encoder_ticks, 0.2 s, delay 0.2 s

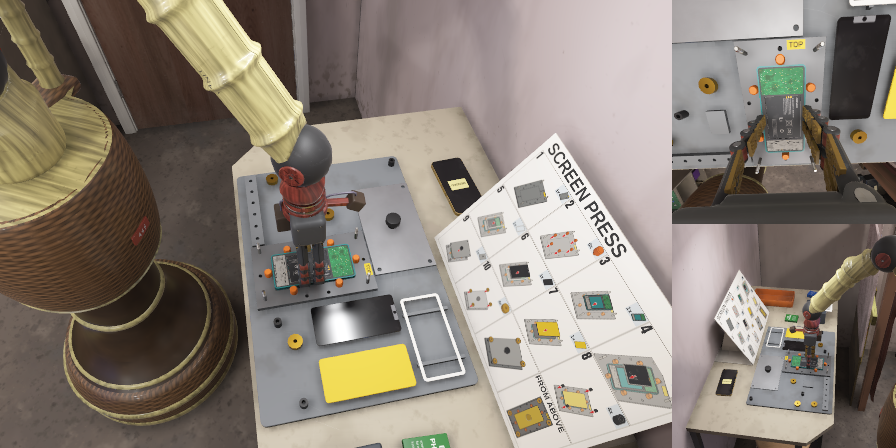R joints 3 20 34 93 0 33 152, 578 -29 47, 0 0 -100, 42 -91 0, 60. Torso joints 231. Base. Camera 716 -440 779, -12 56 -82, 97 24 2
2085,2277,2432,3105,2054,2422,3775,60,231,0,0,2048

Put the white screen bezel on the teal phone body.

2096,2319,2391,3032,2052,2494,3580,82,231,0,0,2048
